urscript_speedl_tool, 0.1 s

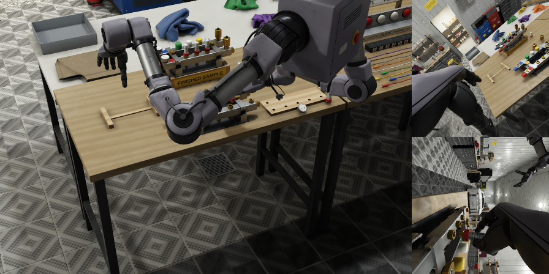R 104 1192 1830, -70 56 45, -67 -29 -68, 2, tips 16 34 124, 22 59 125, 5 45 63, -12 43 56, -28 40 50. L -272 877 1454, 0 100 0, 33 0 -94, 96, tips 15 12 123, 26 -105 124, 5 -106 125, -16 -106 122, -40 -102 103. Base. Camera 1335, 0 61 79, 100 1 0

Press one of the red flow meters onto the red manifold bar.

speedl(in_tool([0.029, 0.010, 0.016, -0.01, -0.16, -0.14]), a=5) # right
rq_move(255) # right
set_thumb([0.000, 0.000, 0.000]) # right
set_index([0.000, 0.000, 0.000]) # right
set_middle([0.000, 0.000, 0.000]) # right
set_ring([0.000, 0.000, 0.000]) # right
set_little([0.000, 0.000, 0.000]) # right
speedl(in_tool([0.000, 0.000, 0.000, 0.00, 0.00, 0.00]), a=5) # left
rq_move(0) # left
set_thumb([0.000, 0.000, 0.000]) # left
set_index([0.000, 0.000, 0.000]) # left
set_middle([0.000, 0.000, 0.000]) # left
set_ring([0.000, 0.000, 0.000]) # left
set_little([0.000, 0.000, 0.000]) # left
set_base([0.000, 0.000, 0.00])
